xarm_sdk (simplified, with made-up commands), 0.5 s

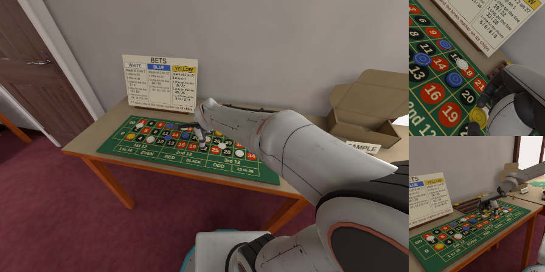R 545 165 41, 2 -1 -100, 100 9 2, 18, tips 24 39 154, 24 93 157, 9 63 93, -14 59 83, -30 58 75. Base. Camera 23 156 565, 73 -1 -69, -2 -100 0
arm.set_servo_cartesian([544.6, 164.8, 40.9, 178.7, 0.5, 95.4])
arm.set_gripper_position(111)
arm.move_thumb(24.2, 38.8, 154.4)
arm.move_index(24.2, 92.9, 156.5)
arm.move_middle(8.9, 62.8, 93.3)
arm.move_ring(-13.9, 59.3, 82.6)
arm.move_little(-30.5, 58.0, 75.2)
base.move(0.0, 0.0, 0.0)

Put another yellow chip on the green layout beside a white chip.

arm.set_servo_cartesian([527.5, 183.1, 11.9, 179.4, 0.0, 95.5])
arm.set_gripper_position(17)
arm.move_thumb(24.8, 42.2, 153.4)
arm.move_index(24.6, 89.4, 155.3)
arm.move_middle(8.9, 62.8, 93.2)
arm.move_ring(-14.1, 59.7, 82.1)
arm.move_little(-29.8, 57.9, 75.2)
base.move(-0.1, -0.1, 0.0)
